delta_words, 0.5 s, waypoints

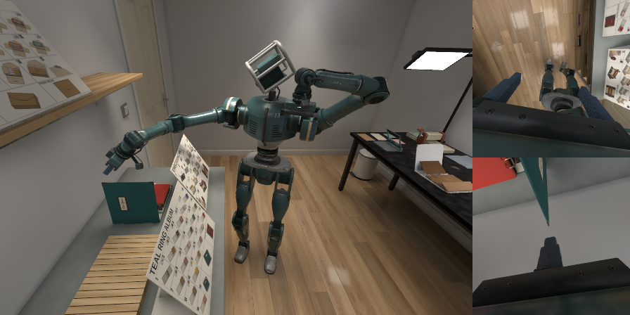R -546 516 763, -70 71 -3, 5 0 -100, 0. L 249 331 802, 0 100 0, -94 0 34, 110. Base. Camera 1649, 1 50 87, 100 -2 0

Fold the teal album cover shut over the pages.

R right 31 down 7 away 3 tipnear 10 ccw 5 tipright 25 open 34 L right 0 B500500500
